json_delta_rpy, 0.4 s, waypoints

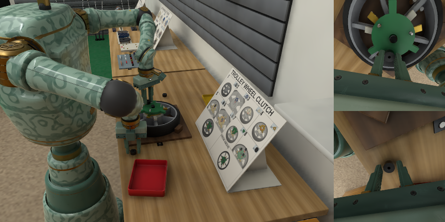R 316 -89 9, 0 0 -100, 100 9 0, 32. L 350 148 103, 0 0 -100, -72 -70 0, 22. Base. Camera 501 -909 679, -5 86 -51, 100 6 -1

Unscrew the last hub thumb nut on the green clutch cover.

{"right": {"position": {"x": -0.7, "y": 0.3, "z": 0.1}, "rotation": {"roll": -0.1, "pitch": 0.0, "yaw": 0.1}}, "left": {"position": {"x": -2.0, "y": -0.1, "z": 2.0}, "rotation": {"roll": -0.1, "pitch": 0.3, "yaw": 51.6}, "grip": 0.00}, "base": {"forward": 0.1, "left": 0.4, "turn_left": -0.1}}
